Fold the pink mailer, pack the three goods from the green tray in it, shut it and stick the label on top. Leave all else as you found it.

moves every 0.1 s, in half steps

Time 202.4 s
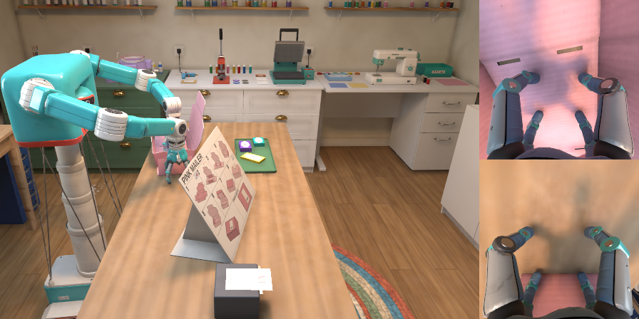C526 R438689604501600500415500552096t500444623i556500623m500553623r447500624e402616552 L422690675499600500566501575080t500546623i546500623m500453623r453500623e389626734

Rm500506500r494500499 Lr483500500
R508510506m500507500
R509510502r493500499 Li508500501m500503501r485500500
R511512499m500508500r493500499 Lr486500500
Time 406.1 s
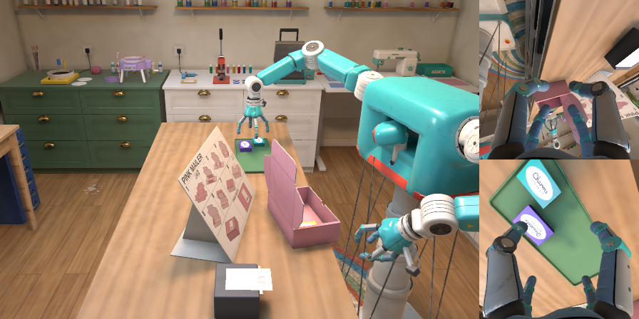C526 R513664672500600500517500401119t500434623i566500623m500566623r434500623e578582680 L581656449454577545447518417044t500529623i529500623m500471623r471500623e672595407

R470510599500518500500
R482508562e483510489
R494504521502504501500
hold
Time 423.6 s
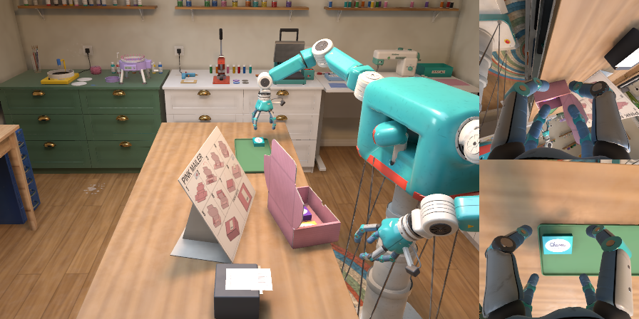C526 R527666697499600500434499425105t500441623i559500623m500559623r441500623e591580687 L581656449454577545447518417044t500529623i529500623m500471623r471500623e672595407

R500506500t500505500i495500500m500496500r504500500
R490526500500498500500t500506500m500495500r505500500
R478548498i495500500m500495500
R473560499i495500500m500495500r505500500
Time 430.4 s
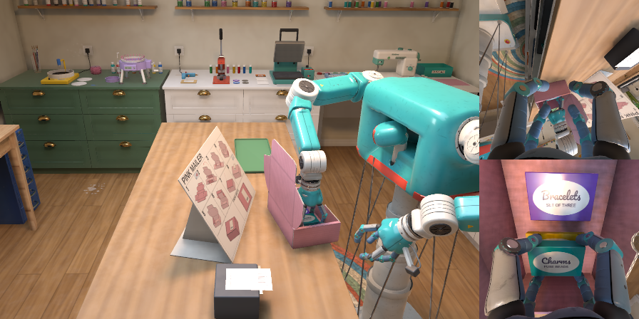C526 R553682516500600500587500451070t500458623i541500623m500541623r460500623e553597581 L581656449454577545447518417044t500529623i529500623m500471623r471500623e672595407

Ri474499493m503475493r524499493
Ri474499493m503475493r524499493
R502504501i474499493m503475493r524499493
R502508501i474499493m503475493r524499493
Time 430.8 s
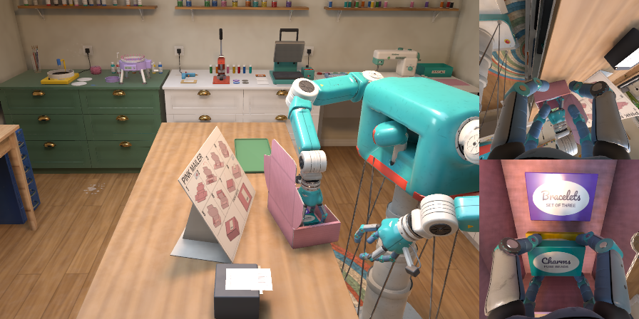C526 R553682516500600500587500451070t500458623i541500623m500541623r460500623e553597581 L581656449454577545447518417044t500529623i529500623m500471623r471500623e672595407

R502512501i474499493m503475493r524499493
R500512500i474499493m503475493r524499493
R500510500i474499493m503475493r524499493
R503510500i474498493m503475493r524498493
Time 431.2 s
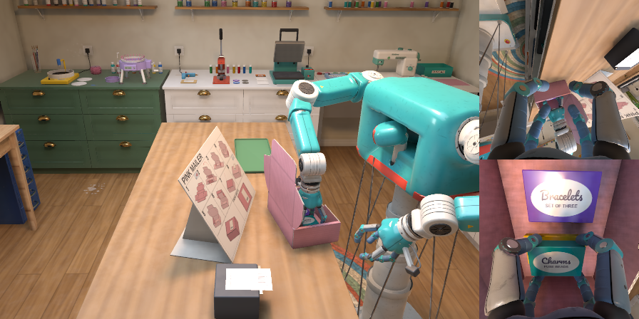C526 R553684516500600500587500451070t500458623i541500623m500541623r460500623e553599581 L581656449454577545447518417044t500529623i529500623m500471623r471500623e672595407

R503510500i474498493m504475493r524498493
R502510501i474498493m504475493r524498493
R500510500i474498493m504475493r524498493
R500510500i474498493m504475493r524498493
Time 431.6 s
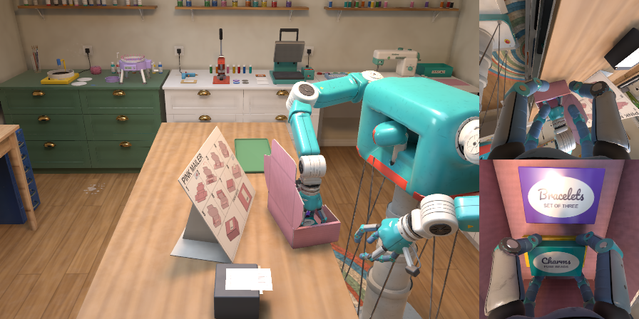C526 R553686516500600500587500451070t500457623i542500623m500541623r461500623e553600581 L581656449454577545447518417044t500529623i529500623m500471623r471500623e672595407

R502500501i474498493m504475493r524498493
Ri474498493m504475493r524498493
R500502500i474498493m504475493r524498493
Ri474498493m504475493r524498493
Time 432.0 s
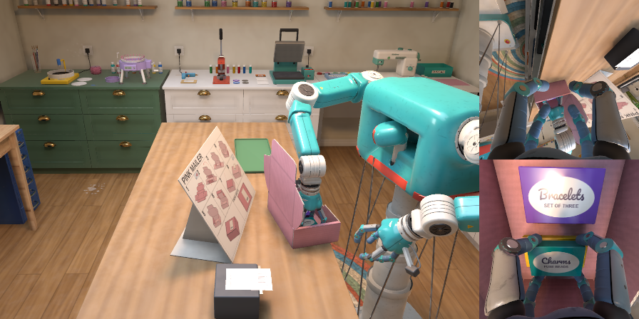C526 R553686516500600500587500451070t500457623i541500623m500541623r460500623e553600581 L581656449454577545447518417044t500529623i529500623m500471623r471500623e672595407

Ri474498493m504475493r524498493
Ri474498493m504475493r524498493
Rt500496500i495499500m501497500r502499500
Rt500483499i511500500m500511500r489500500
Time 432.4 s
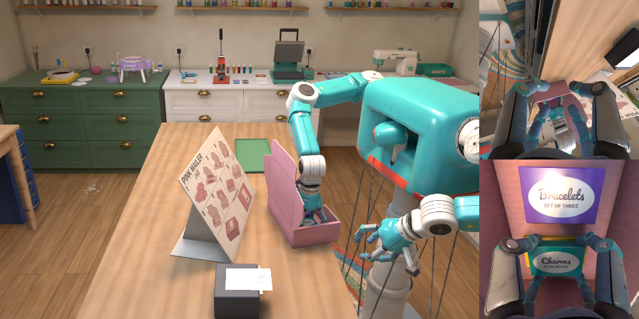C526 R553686516500600500587500451071t500457623i542500623m500541623r460500623e553600581 L581656449454577545447518417044t500529623i529500623m500471623r471500623e672595407

hold
Rt500483498i511500500m500511500r489500500
Rt500496499i510500499m500510499r491500499
Rt500504501i504500500m500504500r496500500
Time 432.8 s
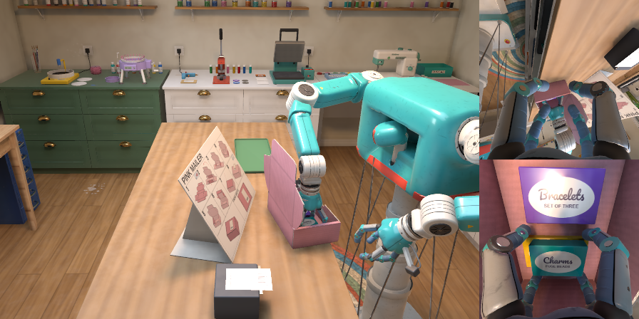C526 R553686517500600500587500451101t500438621i554500623m500553623r449500623e553600581 L581656449454577545447518417044t500529623i529500623m500471623r471500623e672595407

Rt500508501i499500500m500501500r499500500
Rr501500501
Rt500503501m500498501
hold
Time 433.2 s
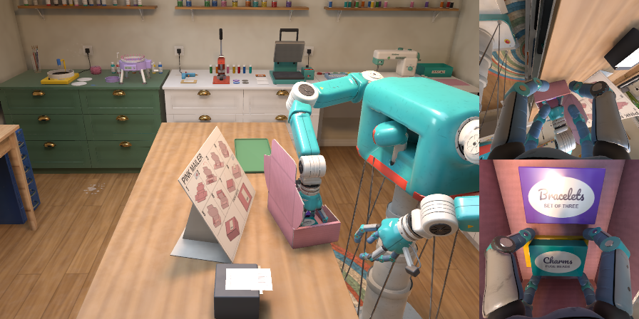C526 R553686517500600500587500451094t500446623i553500623m500554623r448500623e553600581 L581656449454577545447518417044t500529623i529500623m500471623r471500623e672595407

Rr501500500
Rt500501500
hold
R502496501t500504500i495500500m500497500r504500500
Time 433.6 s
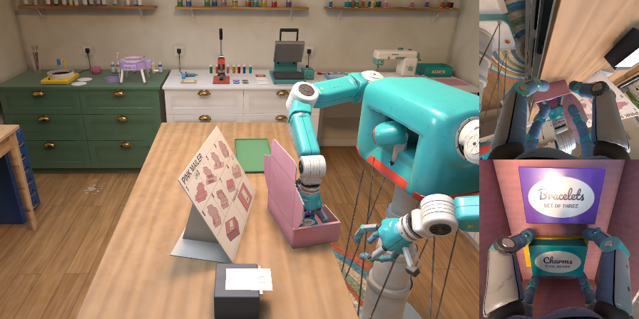C526 R553686516500600500587500451092t500447623i553500623m500553624r449500623e553600581 L581656449454577545447518417044t500529623i529500623m500471623r471500623e672595407

R502466501t500505500m500496500r505500500
R501432498i495500500
R503416500i496500500m500496500
R502416504t500502500m500497500e498440516
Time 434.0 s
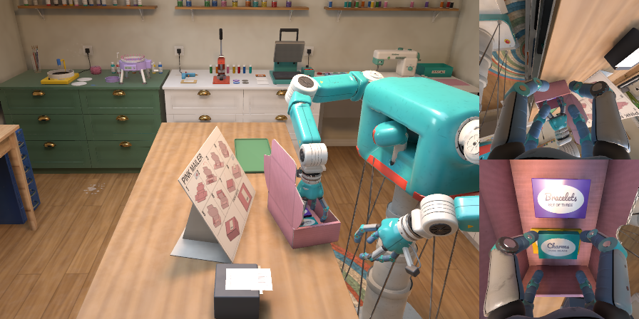C526 R554674516500600500587500451084t500452623i548500623m500549623r453500623e552593583 L581656449454577545447518417044t500529623i529500623m500471623r471500623e672595407

R501424524501500498500
R502436545i494500500m500495500r506500500
R502448562t500508499i486500498m500486498r515500498
R504460567t500501500i501500500m500499500r499500500
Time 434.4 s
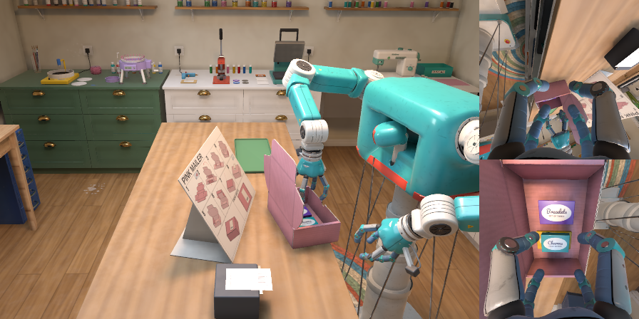C526 R554659525500600500587500451076t500454623i542500623m500543623r458500623e550582593 L581656449454577545447518417044t500529623i529500623m500471623r471500623e672595407

R504478544m500503500r496500500
R503494515i508500501
R502502501r496500500
hold
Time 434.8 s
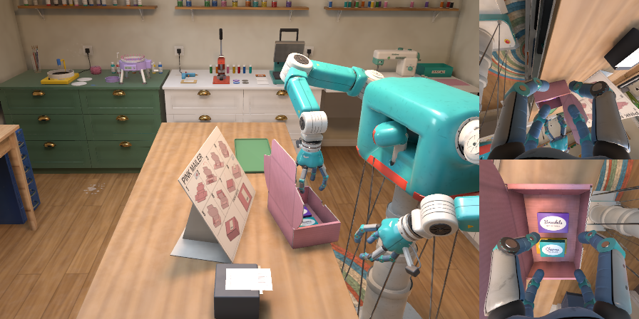C526 R554656530500600500587500451078t500454623i546500623m500546623r455500623e549579598 L581656449454577545447518417044t500529623i529500623m500471623r471500623e672595407

hold
hold
B495500500
B483500500
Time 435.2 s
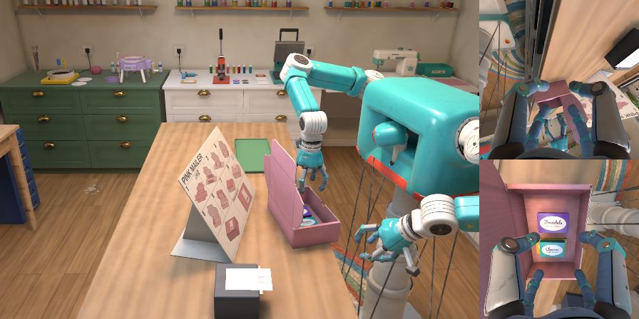C526 R554657530501600500587499451078t500454623i546500623m500546623r454500623e550579598 L581656449455577545448518417044t500529623i529500623m500471623r471500623e673595407

B471500498
B465501492
B470502491
B483502491
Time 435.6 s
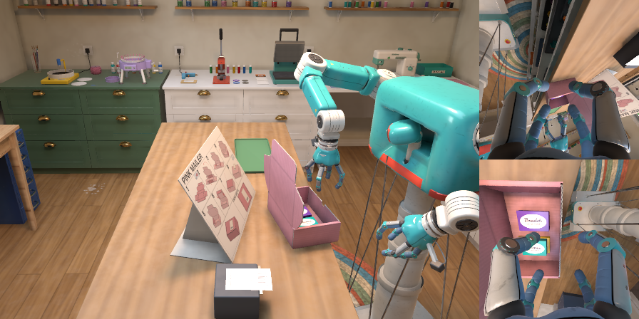C526 R569656534500600500588500452078t500454623i546500623m500546623r454500623e562579601 L597656453454577545448517416044t500529623i529500623m500471623r471500623e686595411

hold
hold
hold
hold
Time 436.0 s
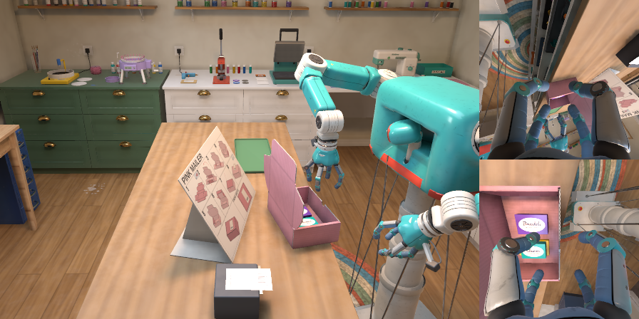C526 R568657535501600500587500451078t500454623i546500623m500546623r454500623e564579603 L595656454455577545447518417044t500529623i529500623m500471623r471500623e686595411

hold
hold
R465482526500474500500t500503500i497500500m500498500r503500500 L462486519487524497500 B500500500
R437458554499448502500t500511500i489500500m500489500r511500500 L432466541472550496500
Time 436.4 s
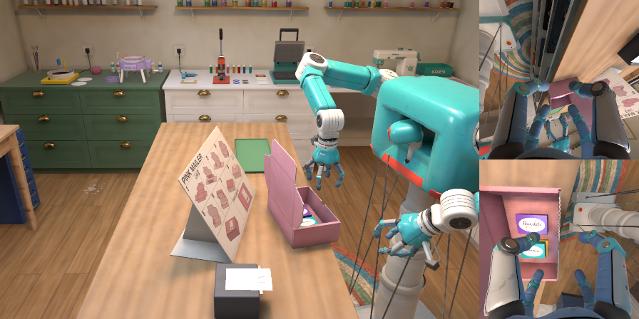C526 R566655537500600500591500458078t500454623i546500623m500546623r454500623e563579606 L593655455458579546441515420044t500529623i529500623m500471623r471500623e682599410

R421452568496440502500t500512500i488500500m500488500r512500500 L416458551464560497500
R421454568497440500500t500512500i488500500m500488500r512500500 L418462550464560497500
R424450565497440500500t500501500i498500500m500498500r502500500e501486570 L422462548466558498500
R426448561496440502500t500507498i491500498m500491498r509500498e504486562 L423460549466558498500
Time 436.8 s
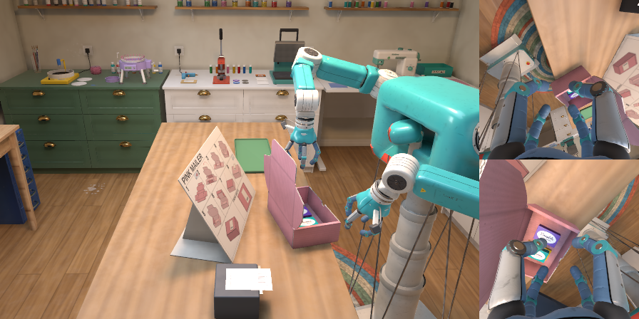C526 R551645550500600498600500496054t500467623i535500623m500535623r466500623e562577623 L577648464477589540415501448044t500529623i529500623m500471623r471500623e650610414

R427452554498438503500t500504500i497500500m500496500r503500500e504494547 L422460550467560497500
R424460545499436502500t500505499i493500499m500493499r507500499e502500527 L420462549465560496500
R428470527502438501500t500511497i485500495m500485495r515500495 L420464549464558497500
R434480509504444501500t500502500i497500500m500497500r503500500 L423466549466558498500
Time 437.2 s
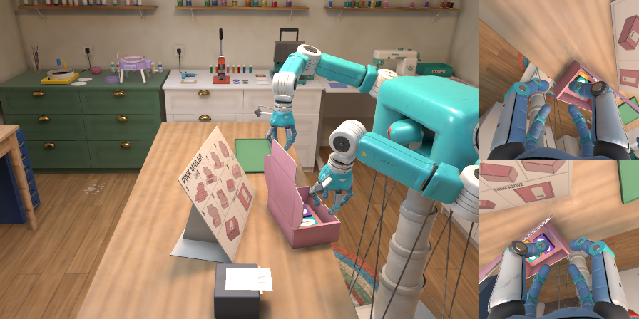C526 R532634562499600496589502546041t500473622i527500622m500527622r473500622e562576630 L557638475495598520400496496044t500529623i529500623m500471623r471500623e621603431

R441492494506448499500t500507498i490500497m500489497r510500497 L425470550467558497500
R448500485506456499500t500494502i507500503m500507503r493500503 L431476545470552496500
R469502488503474500500 L458486528483532499500
L488496509494512501500
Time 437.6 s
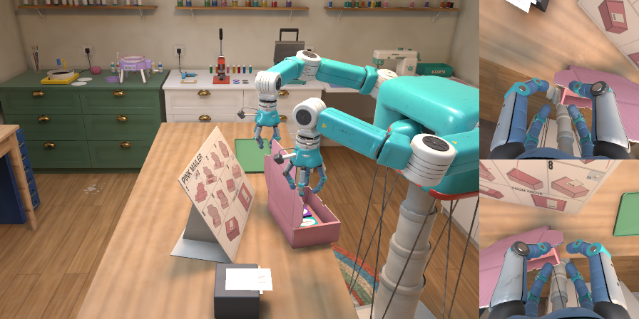C526 R521633560501600500571500570039t500473622i526500622m500525622r475500622e561580620 L543633484501600501405501532044t500529623i529500623m500471623r471500623e605595451

R504500498502498501500t500498501
hold
hold
hold
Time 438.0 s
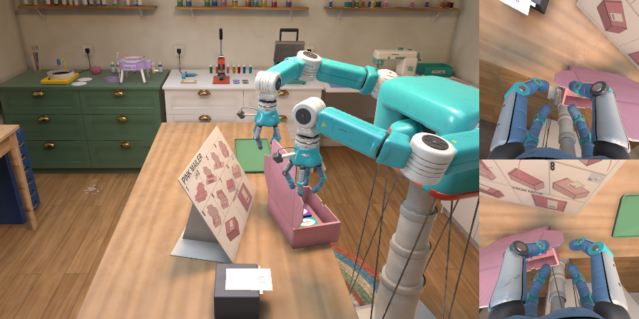C526 R521633560501600500571499571045t500471623i529500623m500529623r471500623e561580620 L543633484501600500406501533044t500529623i529500623m500471623r471500623e605595451

hold
hold
R503500500
hold
hold
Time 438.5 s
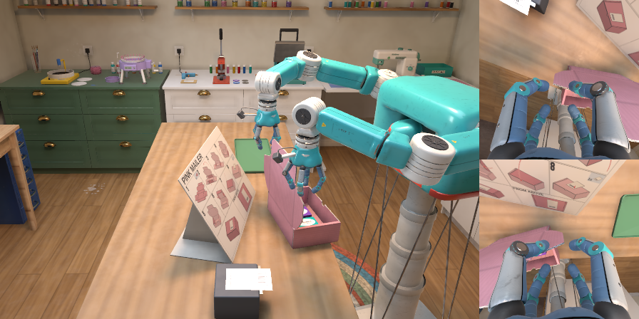C526 R521633560500600500571499571045t500471623i529500623m500529623r471500623e561580620 L543633484501600500406501533044t500529623i529500623m500471623r471500623e605595451

hold
R506518502499498502500 L506518502499500502500
R508536503 L506536502
R506546502e498512506 L504544501500498503500
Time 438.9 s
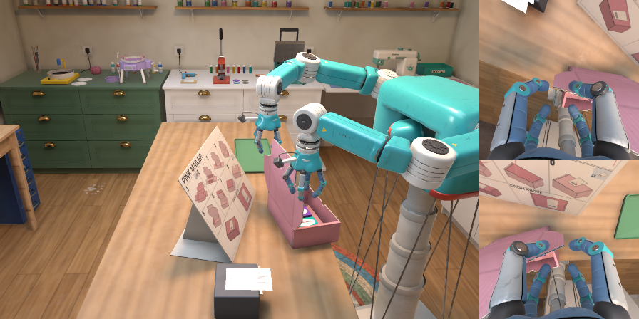C526 R522638560500600500570500571045t500471623i529500623m500529623r471500623e561582621 L544638484500600500406500533044t500529623i529500623m500471623r471500623e606597450

R502544501500498500500 L502544501
R503542500 L503544500500500500500
R503540500 L502540501
R502526501 L502524501
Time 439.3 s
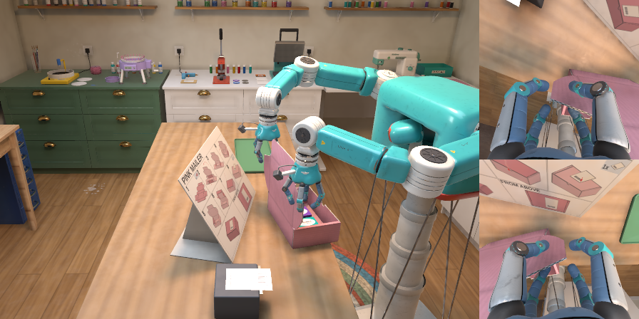C526 R522647560500600500569500572045t500471623i529500623m500529623r471500623e560585621 L544647484500600500405500532044t500529623i529500623m500471623r471500623e606602449

hold
hold
hold
Rt500505500i496500500m500495500r504500500 Lt500497500i496500500m500505500r504500500
Ri495500500r505500500 Lt500496500r505500500
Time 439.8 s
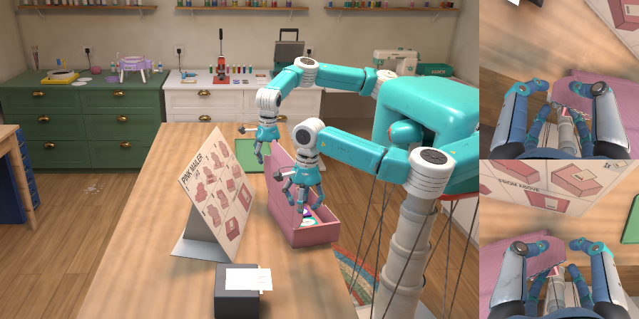C526 R522647560500600500569500572044t500471623i529500623m500529623r471500623e560586621 L544647484500600500405500532044t500529623i529500623m500471623r471500623e606603449

Rt500505500i495500500m500495500 Li496500500m500505500r505500500
Rt500505500i495500500m500494500r505500500 Lt500496501i496500501m500506500r505500500
Rt500505500i495500500m500495500r505500500 Lt500496501i496500501m500505500r505500500
Rt500505500i495500500m500494500r505500500 Lt500496500i495500500m500506500r505500500
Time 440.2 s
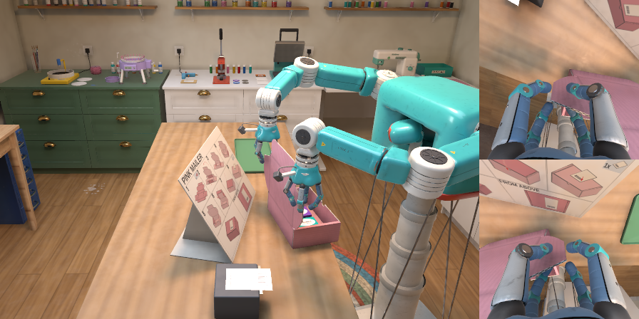C526 R522647560500600500569500572030t500478623i523500623m500522623r477500623e560586621 L544647484500600500405500532032t500523623i524500624m500478623r477500623e606603449

Rt500505500i495500500m500494500r505500500 L502502501t500494500i494500500m500506500r505500500
Rt500505500i495500500m500494500r505500500 Lt500494500i494500500m500506500r505500500
Rt500505500i495500500m500494500r505500500 Lt500495500i494500500m500506500r505500500
Rt500505500i495500500m500494500r505500500 Lt500495500i494500500m500506500r506500500
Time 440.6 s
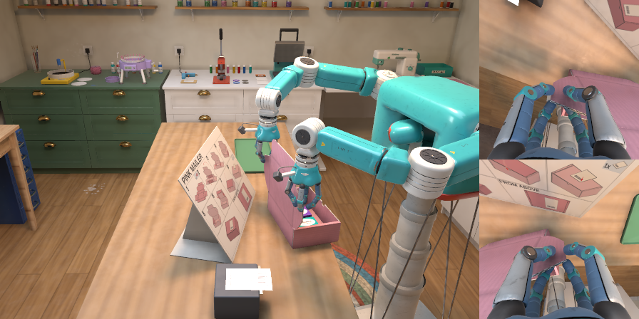C526 R522647560500600500569500572018t500484623i518500624m500516624r483500623e560586621 L544647484500600500405500532019t500517623i518500624m500484624r482500623e606603449

Rt500505500i494500500m500494500r505500500 Lt500495500i494500500m500506500r506500500
Rt500505500i500500499m500494500r505500500 Lt500495500i493500500m500506500r506500500
Rt500505500m500494500r506500500 Lt500495499i493500499m500506499r506500499
Rt500505499m500493499r506500499 Lt500495500i498500499m500507500
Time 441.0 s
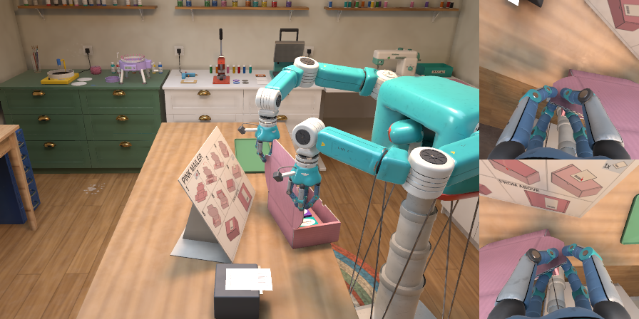C526 R522647560500600500569500572006t500490624i516500623m500510624r487500624e560586621 L544647484500600500405500532007t500511623i512500624m500490624r488500624e606603449

Rt500506500i501500500m500493499r500500499 Lt500495500m500506499r501500499
Rt500508495i489500495m500489493r512500493 Lt500495500m500501499
Rt500520485i471500481m500472477r529500478 Lt500488492i477500487m500520486r520500488
Rt500530472i460500464m500462457r541500460 Lt500477480i462500469m500535467r536500470
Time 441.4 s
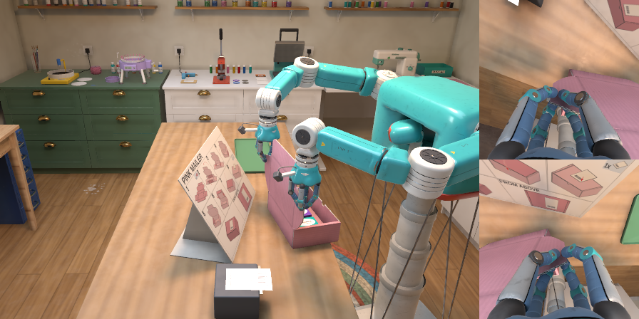C526 R522647560500600500569500572000t500493623i512500621m500506623r491500622e560586621 L544647484500600500405500532002t500507624i511500623m500492624r489500623e606603449

Rt500531469i462500462m500461452r540500456 Lt500470469i457500453m500542449r543500453
Rt500530471i464500464r539500457 Lt500471471i459500455m500541451r540500455
Rt500529472i464500465m500461453r539500458 Lt500472473i460500456r540500456
Lm500541452
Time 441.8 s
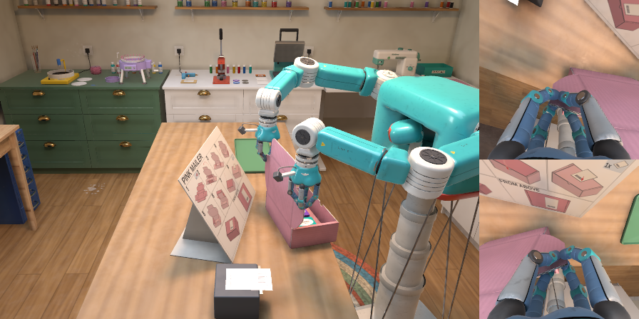C526 R522647560500600500569500572000t500494622i510500620m500506623r492500622e560586621 L544647484500600500405500533000t500506621i508500622m500494623r492500622e606603449

Lt500472474
R504500501499506502500 L504500501500494500500
R516502502499528502500 L515502504500472500500e509496489
R528504504500550500500 L525504510502448501500
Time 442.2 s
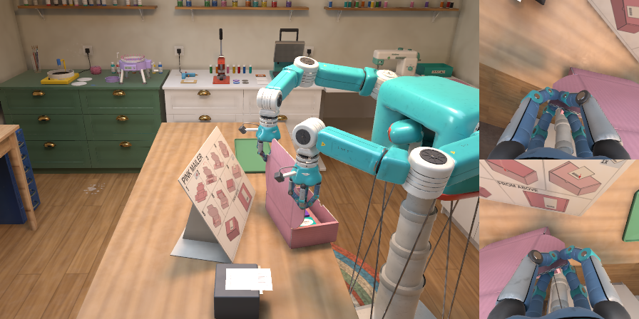C526 R523647560500600499575501566000t500494622i510500620m500506623r492500622e560585622 L545647485500600500403500524000t500506621i508500622m500494623r492500622e607603448

R534504502500560500500 L530504514500436503500
R535504497502564501500 L529504518499434502500
R533502493502564501500e504480501 L525502523500434500500
R531502489500564500500 L523502526502434501500
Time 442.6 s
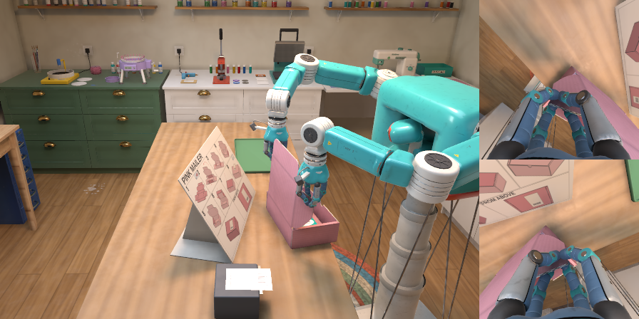C526 R529648559499600500595501532000t500494622i510500621m500506623r492500622e561583624 L550648488499600499401499483000t500506621i509500622m500494623r492500622e608605446

R528500484500564500500 L519500530502434501500
R526500480500564500500 L514500534500434500500
R523502477500564500500t499529473m499461452 L508502535500434500500e490498515
R520502475500562500500 L505502532502436501500m500541451r539499457e492498514
